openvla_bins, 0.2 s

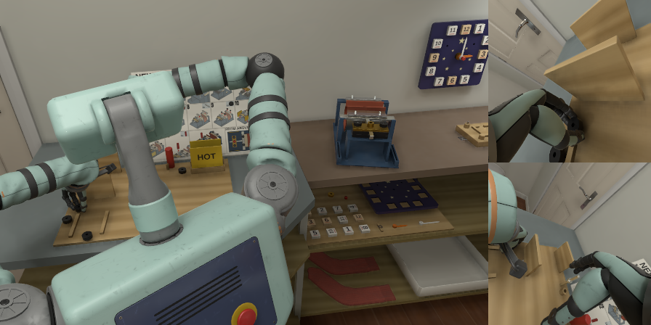R -311 -44 1032, 3 84 54, -73 -35 59, 81, tips 13 -10 103, 18 89 104, 3 88 105. L -459 122 1066, 3 84 55, 84 28 -47, 18, tips 12 -23 104, 18 -54 105, 3 -53 105. Base. Camera 688, -3 -84 -54

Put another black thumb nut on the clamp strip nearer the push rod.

128 128 128 128 128 128 221 128 138 128 128 121 129 128 121 128 127 118 122 128 128 128 12 128 128 128 128 128 128 128 128 128 128 128 128
